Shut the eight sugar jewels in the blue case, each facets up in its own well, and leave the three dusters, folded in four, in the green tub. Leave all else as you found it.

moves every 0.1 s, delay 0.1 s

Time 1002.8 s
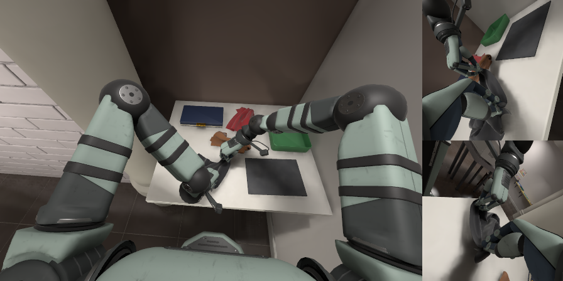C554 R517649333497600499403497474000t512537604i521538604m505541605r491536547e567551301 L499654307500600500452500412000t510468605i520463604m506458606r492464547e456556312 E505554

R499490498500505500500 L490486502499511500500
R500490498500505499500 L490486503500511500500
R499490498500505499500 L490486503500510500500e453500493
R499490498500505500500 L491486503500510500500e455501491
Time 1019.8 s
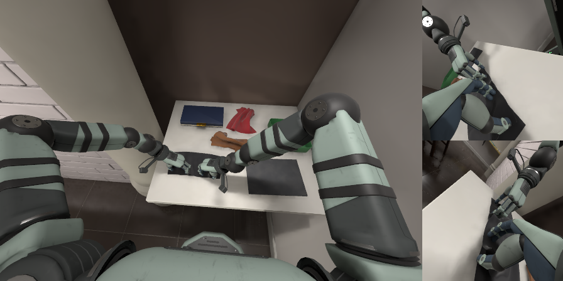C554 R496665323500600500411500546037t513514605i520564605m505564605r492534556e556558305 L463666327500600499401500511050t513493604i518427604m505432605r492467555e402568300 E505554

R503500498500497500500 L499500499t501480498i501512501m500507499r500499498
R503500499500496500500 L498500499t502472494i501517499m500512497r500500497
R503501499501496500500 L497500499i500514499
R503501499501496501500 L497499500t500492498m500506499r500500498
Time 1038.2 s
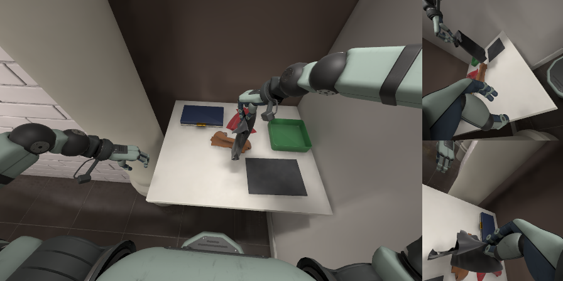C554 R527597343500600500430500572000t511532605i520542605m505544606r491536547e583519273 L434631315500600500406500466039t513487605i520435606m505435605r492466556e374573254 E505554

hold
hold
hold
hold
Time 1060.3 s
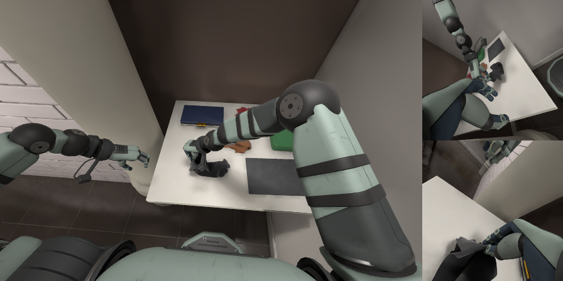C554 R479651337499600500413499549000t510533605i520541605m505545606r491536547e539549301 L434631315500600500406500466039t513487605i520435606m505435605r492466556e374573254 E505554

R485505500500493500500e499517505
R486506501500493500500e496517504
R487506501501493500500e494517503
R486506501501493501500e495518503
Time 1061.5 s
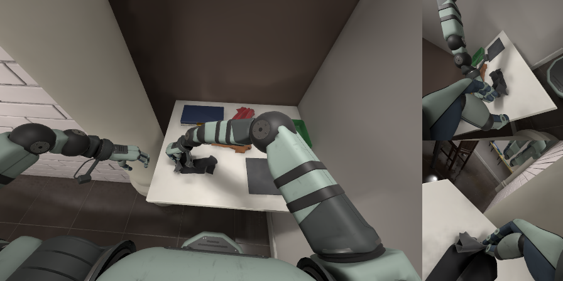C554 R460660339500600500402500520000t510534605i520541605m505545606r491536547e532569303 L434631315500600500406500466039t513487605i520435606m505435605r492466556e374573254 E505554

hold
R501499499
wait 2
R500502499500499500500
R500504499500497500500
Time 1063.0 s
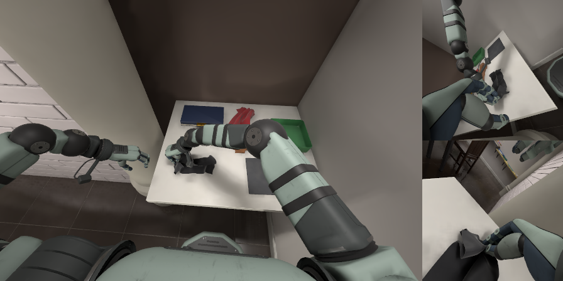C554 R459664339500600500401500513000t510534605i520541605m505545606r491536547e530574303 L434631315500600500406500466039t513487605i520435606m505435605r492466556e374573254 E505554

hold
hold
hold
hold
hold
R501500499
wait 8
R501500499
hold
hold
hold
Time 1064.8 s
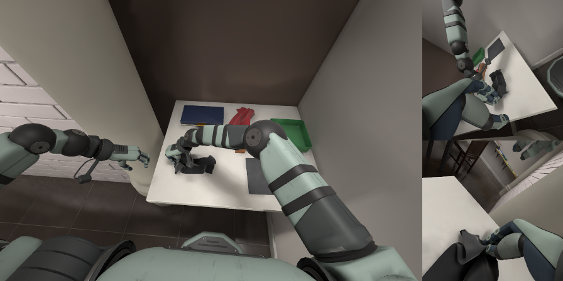C554 R459664339500600500401500513000t510534605i520541605m505545606r491536547e530574303 L434631315500600500406500466039t513487605i520435606m505435605r492466556e374573254 E505554

hold
R501500498
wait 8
R501500499
hold
hold
Rt507533482i496486493
Rt505521490i498495497m500491494r500499502
Rt503497498i501512501m501509498r500499504
Rt502479500i501520501m500517499r500500506
Rt502476501i501522501m499521500r500500506
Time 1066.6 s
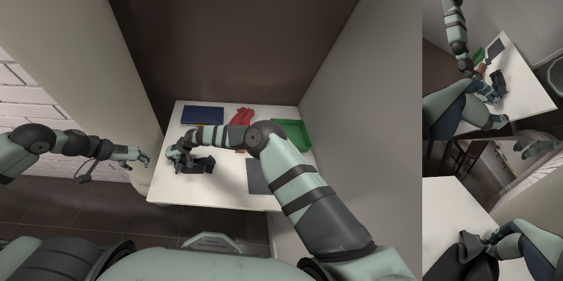C554 R459664339500600500401500513000t511535604i520544605m506547605r492535549e530575303 L434631315500600500406500466039t513487605i520435606m505435605r492466556e374573254 E505554

Ri500516499r500499504
Rt500493500m500507500r500499503
Rm500501500
Ri500501500
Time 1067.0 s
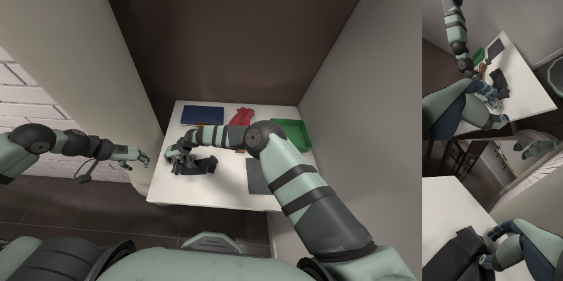C554 R459664339500600500401500513042t512512605i520566605m505567605r492534555e530575303 L434631315500600500406500466039t513487605i520435606m505435605r492466556e374573254 E505554

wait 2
R500499499
R499499499
R498500499
R498500499
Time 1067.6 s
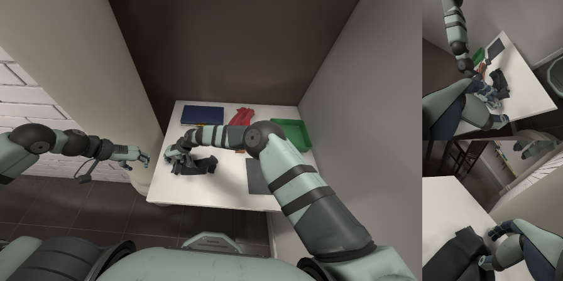C554 R459664339500600500401500513042t512512605i520567605m505567605r492534556e529575303 L434631315500600500406500466039t513487605i520435606m505435605r492466556e374573254 E505554

R498500499
R498500499
R499500499
R499500499
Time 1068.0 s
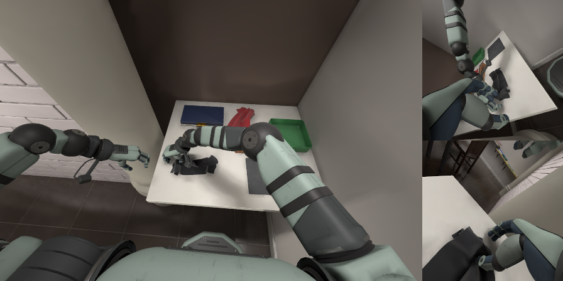C554 R457665340500600500401500513042t512512605i520567605m505567605r492534556e528576302 L434631315500600500406500466039t513487605i520435606m505435605r492466556e374573254 E505554

R498500499
R498500499
R498500499
R498500498
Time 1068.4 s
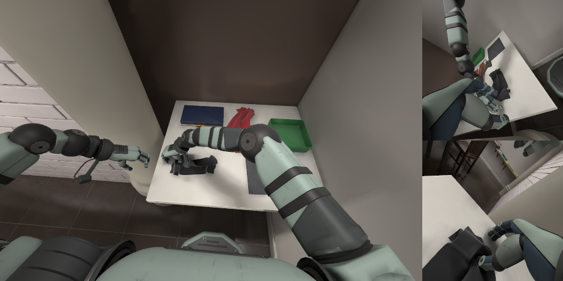C554 R456665340500600500401500513042t512512605i520567605m505567605r492534556e527577302 L434631315500600500406500466039t513487605i520435606m505435605r492466556e374573254 E505554

R498500498
R498500499t501501499
R498499500
R499499499
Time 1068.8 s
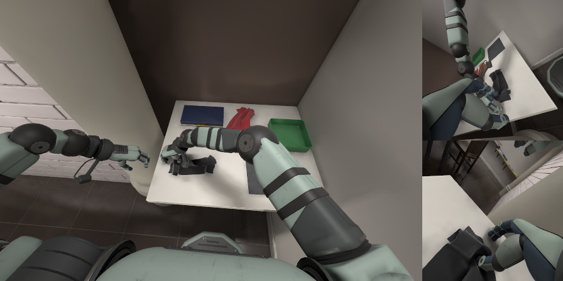C554 R455665340500600500401500513043t512511605i520567605m505567605r492534556e526578301 L434631315500600500406500466039t513487605i520435606m505435605r492466556e374573254 E505554

hold
R500499499
Rt500500501
hold
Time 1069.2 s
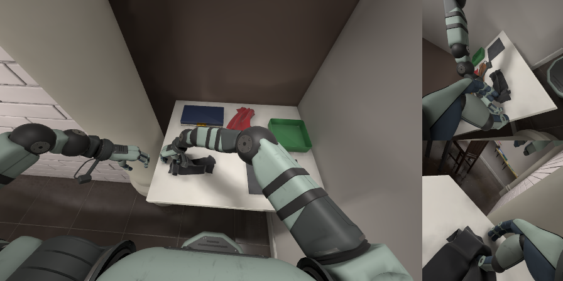C554 R454665340500600500401500513042t513512604i520567605m505567605r492534556e526578301 L434631315500600500406500466039t513487605i520435606m505435605r492466556e374573254 E505554

hold
hold
R501498499
R501497498
R501496498
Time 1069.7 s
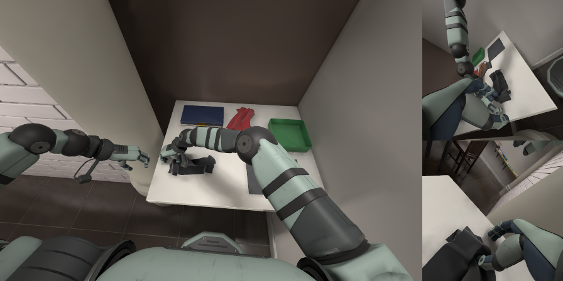C554 R454665340500600500401500513042t513512605i520567605m505567605r492534556e525578301 L434631315500600500406500466039t513487605i520435606m505435605r492466556e374573254 E505554

R501495499e504501500
R502491499
R502488499
R501484499
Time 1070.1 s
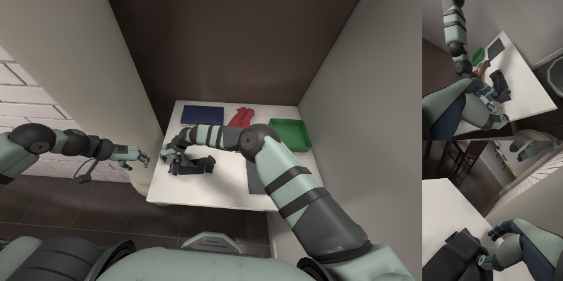C554 R454662340500600500401500513042t513512605i520567605m505567605r492534556e527576302 L434631315500600500406500466039t513487605i520435606m505435605r492466556e374573254 E505554

R501481498
R501479499
R502479498
R508482497
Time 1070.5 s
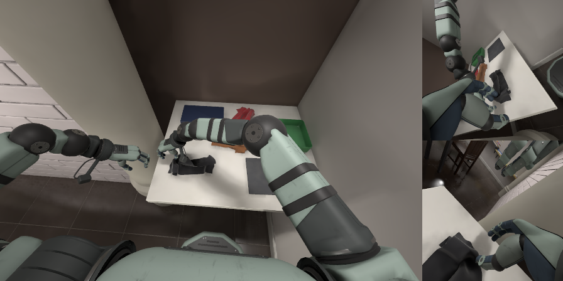C554 R454654340500600500401500513042t513512605i520567605m505567605r492534556e528570302 L434631315500600500406500466039t513487605i520435606m505435605r492466556e374573254 E505554

R515484497500501501500
R523487495500502501500
R529489494500502500500
R531490494500502500500
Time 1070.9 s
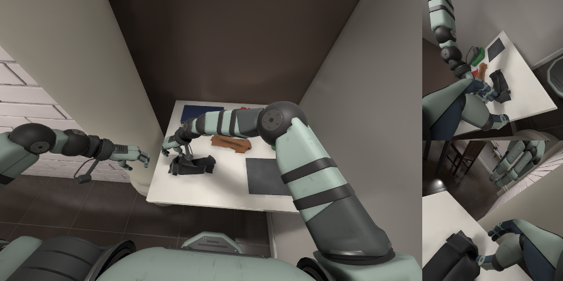C554 R462648338499600500401499515042t513512605i520567605m505567605r492534556e535562303 L434631315500600500406500466039t513487605i520435606m505435605r492466556e374573254 E505554

R532490494500502500500
R532490493500502500500
R531490493500502500500
R530493494500502500500
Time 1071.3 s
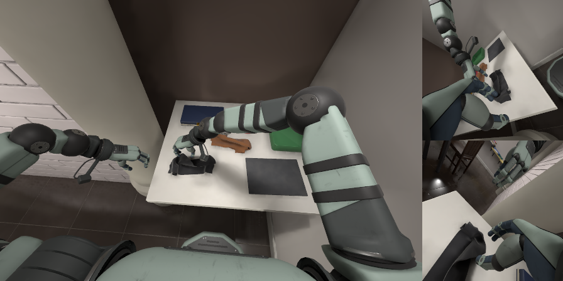C554 R475644336499600500402499518042t513512605i520567605m505567605r492534556e546553303 L434631315500600500406500466039t513487605i520435606m505435605r492466556e374573254 E505554

R531495494500502499500
R530498494500502499500
R530500494500502500500
R530501494500502500500
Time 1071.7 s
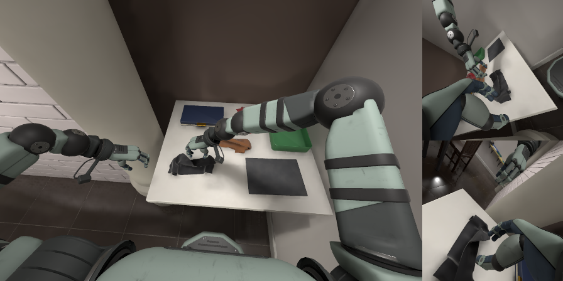C554 R488642334500600501402500521042t513512605i520567605m505567605r492534556e556548302 L434631315500600500406500466039t513487605i520435606m505435605r492466556e374573254 E505554

R530501494500502500500
R530500494
R529500494500502500500
R529501494
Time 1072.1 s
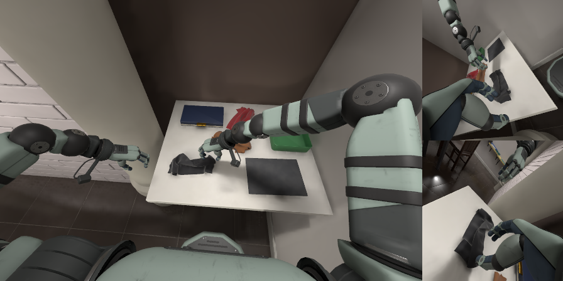C554 R501643332500600501403499524042t513512605i520567605m505567605r492534556e566545300 L434631315500600500406500466039t513487605i520435606m505435605r492466556e374573254 E505554

R529501494500502500500
R524500495
R517500496
R509500498
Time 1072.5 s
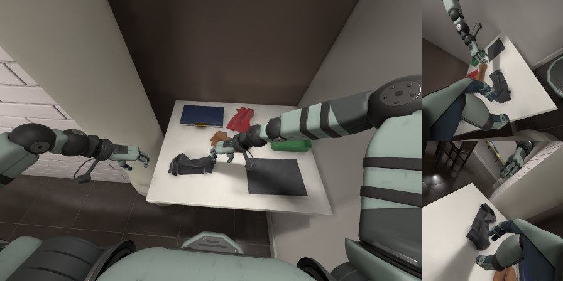C554 R512643330499600501404499526042t513512605i520567605m505567605r492534556e574544297 L434631315500600500406500466039t513487605i520435606m505435605r492466556e374574254 E505554

R503500499
hold
hold
R498501499t500501500i500499500m500499500 L505503501500502500500t500501500i500499500m500499500
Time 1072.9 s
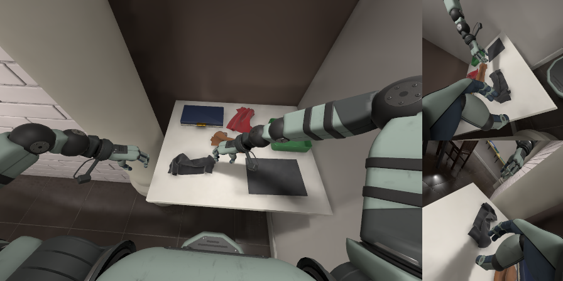C554 R513644330500600501403499526042t513512605i520567605m505567605r492534556e576544296 L434631315500600500406500466039t513487605i520435606m505435605r492466556e374574254 E505554

R494503499500498500500 L509507503500504500500
R490505499500497500500 L513512506500506500500
R488507499500496500500e492510507 L516515508501508500500
R487508499500495500500 L518517508501508500500
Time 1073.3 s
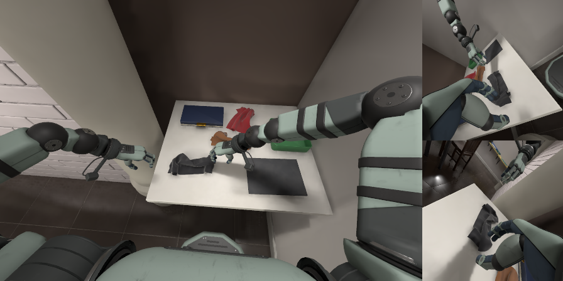C554 R510645330500600501403500523040t513513605i520566605m505566605r492534556e574545298 L438635317500600500404500473041t513488605i520434606m505434605r492466556e375566259 E505554

R487508499500495500500 L519517508500508500500
R486507498500496501500 L518516508500509500500
R487508498500496500500 L518516508501509500500
R487508499500496500500 L518517508501508500500
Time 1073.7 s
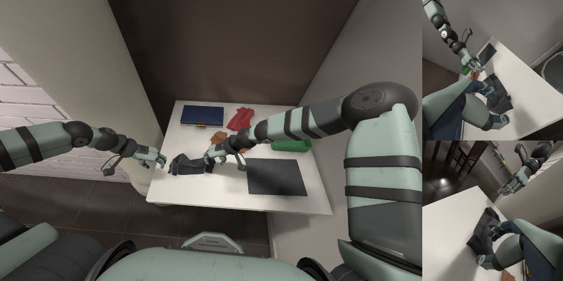C554 R503649329499600500401499516040t513513605i520566605m505566605r492534556e569549300 L445643321500600499401500487041t513488605i520434606m505434605r492466556e382558273 E505554

R486508499500495500500 L518517509500508500500
R487507499500495500500 L518517509500509500500
R487507499501496500500 L518516508501509500500
R489506498501497501500 L514513506501507500500
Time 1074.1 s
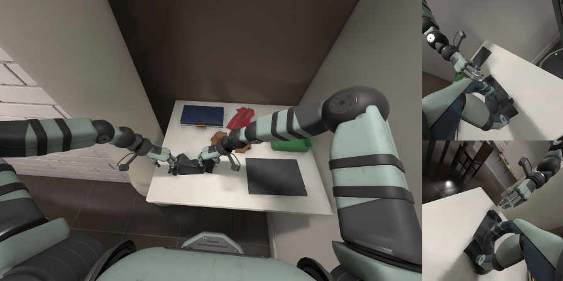C554 R497653329500600500400500509040t513513605i520566605m505566605r492534556e563553303 L453651325500600500400500500041t513488605i520434606m505434605r492466556e391557287 E505554

R493503498500497501500 L510508504500504500500
R497501498 L506504501500502500500
hold
hold
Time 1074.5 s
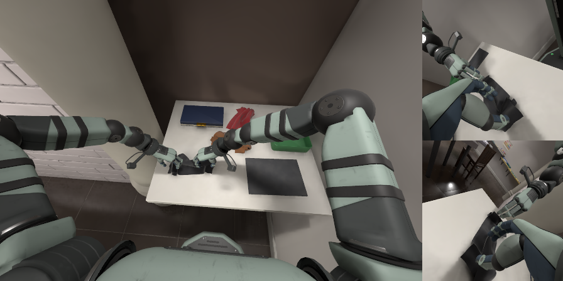C554 R494654329499600500400499506040t513513605i520566605m505566605r492534556e560555304 L457655327500600500400500506041t513488605i520434606m505434605r492466556e397559293 E505554

R501500499
Rt500502500i500498500m500498500 Lt500497500i500503500m500502500
R501501499t500505500i500495500m500495500 L500500499500500497500t500496500
R500502498 L500501499500500494500t500491499i500505499m500504499r500500498
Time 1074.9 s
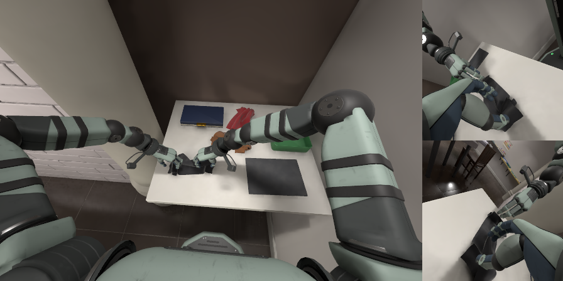C554 R494655329499600500400499506038t513514605i520565605m505565605r492534556e560555304 L457655327500600500400500506039t513486605i520435606m505435605r492466556e397559293 E505554

R499505497t500508499i499497500m500497499r500500499 L499503499500500491500t500498500i500501500m500501500r500499500
R499506497500499500500t500501500i500499500m500499500r500499500 L500503499499500489500t500502500i500499500r500500501
R499507497500498500500i500499500 L500504499499500488500r500500501
R500507497 L500504499500500487500
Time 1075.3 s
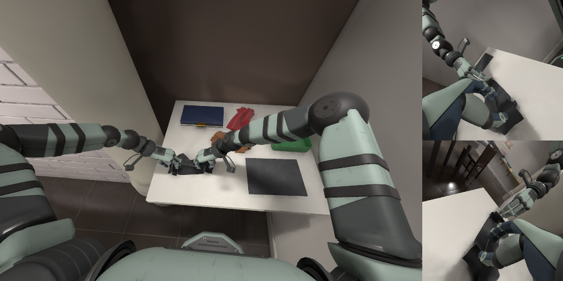C554 R494657329499600500400499505029t513519605i520561605m505561605r492534555e559557304 L457656327515599499401515506034t513484605i520437605m505436605r492466556e394563291 E505554

R500507497500499500500 L500504499500500487500
R499506497 L499504499499500488500
R499507497501499500500 L500505499499500491500
R500507498 L500506499500500493500
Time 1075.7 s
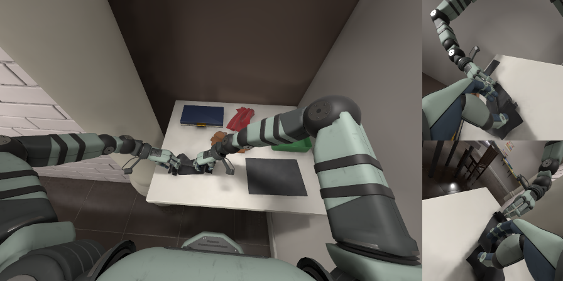C554 R493660328500600500400500503030t513518605i520561605m505561605r492533556e558559305 L457658327533594498406533505036t513485605i520436605m505436605r492466556e391571289 E505554

R501507499 L500507498
R501507499 L501507498
R501506499 L502506499
R501504499 L501504500
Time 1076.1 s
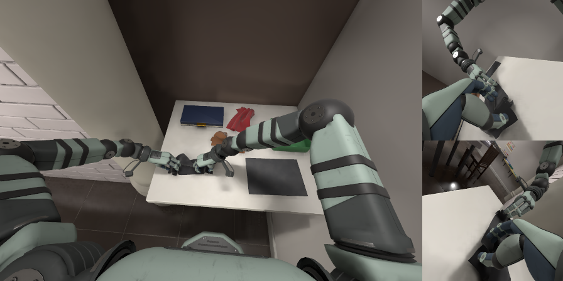C554 R493664328500600501400500503030t513518605i520560605m505561605r492533556e557562305 L457662327537593498407537506036t513485605i520436605m505436605r492466556e391575289 E505554

R501502499
hold
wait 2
L501500498
L501501498
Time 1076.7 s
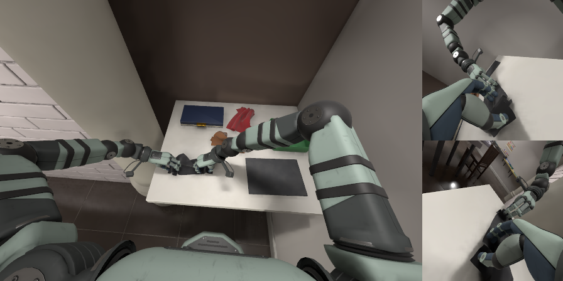C554 R493665328500600501400500503030t513518605i520560605m505561605r492533556e557563306 L457662327537593498407537505036t513485605i520436605m505436605r492466556e392575290 E505554

L501502499
L501502499
L501501499
L500501499
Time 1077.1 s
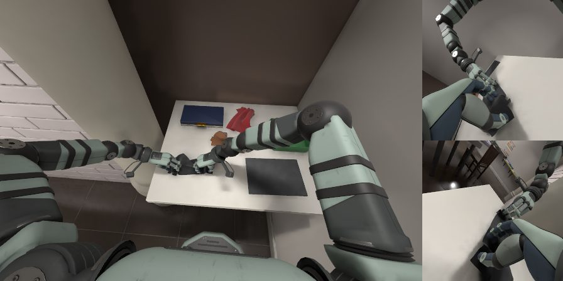C554 R493665328500600501400500503030t513518605i520560605m505561605r492533556e557563306 L457663327537593498407537505036t513485605i520436605m505436605r492466556e392576290 E505554

L501501499
L501502499
hold
L501499499
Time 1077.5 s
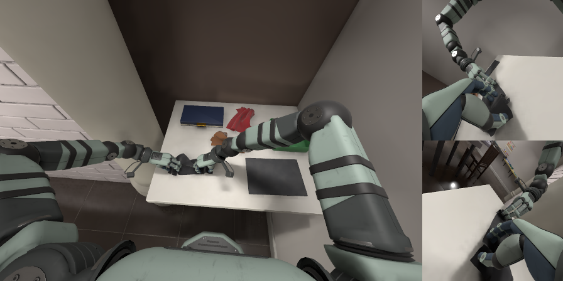C554 R493665328500600501400500503030t513518605i520560605m505561605r492533556e557563306 L457664327537593498407537506035t513484604i520436605m505436605r492466556e392577291 E505554

hold
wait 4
Rt500503500i500498500m500497500
Rt500506500i500496500m500495500 L500500498
Ri500496500m500495500
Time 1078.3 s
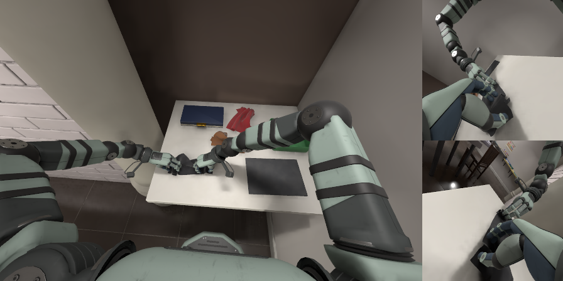C554 R493665328500600501400500503029t513519605i520560605m505560605r492533556e557563306 L457664327537593498407537505035t513485605i520436605m505436605r492466556e392576291 E505554

Rt500505500i500496500m500495500 Lt500502500
Rt500505500i500496500m500495500 L501500499t500502500
Rt500505500i500496500m500495500
Rt499505500i500496500m500495500
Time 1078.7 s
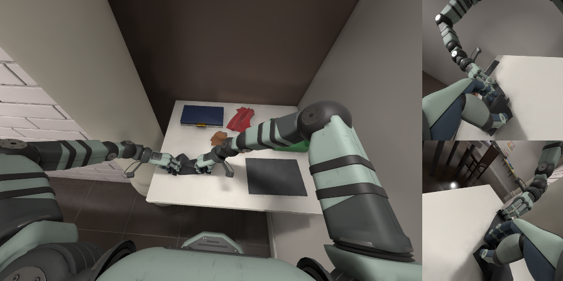C554 R493665328500600501400500503016t513525605i520555605m505553605r492533556e557563306 L457664327537593498407537505035t513484604i520436605m505436605r492466556e392576291 E505554

Rt499506500i500496500m500495500 Lt500502500
Rt500506500i500495500m500495500
Rt500506500i500495500m500495500 Lt500503500
Rt500506500i500495500m500494500
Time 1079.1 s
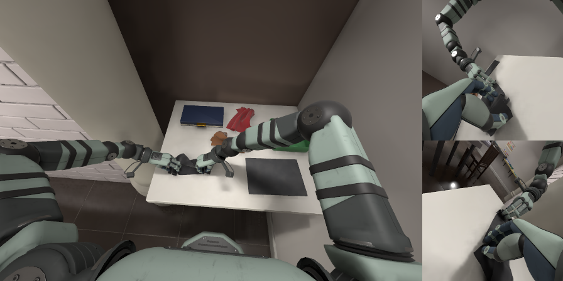C554 R493665328500600501400500503004t512532605i520550605m505547606r492533556e557563306 L457664327537593498407537505035t513484604i520436605m505436605r492466556e392576291 E505554

Rt500506499i500495500m500494499
Rt500507499i500494500m500493499
Rt500504499i500494499m500495499
Ri499493498m500497498 Lt500503501
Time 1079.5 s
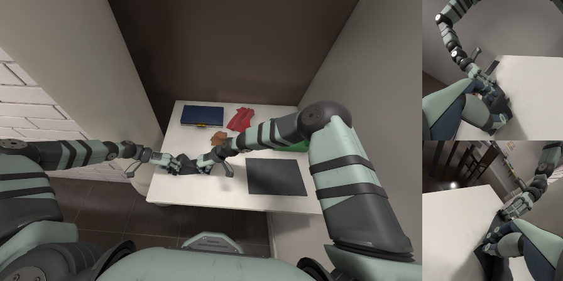C554 R493665328500600501400500503000t513533606i521545606m506544607r492533556e557563306 L457664327537593498407537505036t513485604i520436605m505436605r492466556e392576291 E505554

Rt501517495i498494498m499492496r500501499
Rt503530488i496490495m498486492r500500498
Rt505540480i494485493m497481489r500500497
Rt505539479i495484492m497481488
